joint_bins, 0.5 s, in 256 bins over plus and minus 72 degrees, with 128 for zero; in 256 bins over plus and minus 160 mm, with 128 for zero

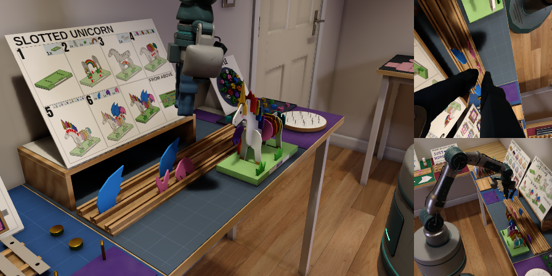R joints -2 31 100 10 45 -47, 602 54 216, 7 12 -99, -68 73 4, 11. Torso joints 209. Base. Camera 245 666 471, 40 -82 -41, -90 -45 0

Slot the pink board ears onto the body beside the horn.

115 153 108 115 129 100 32 128 128 128 128
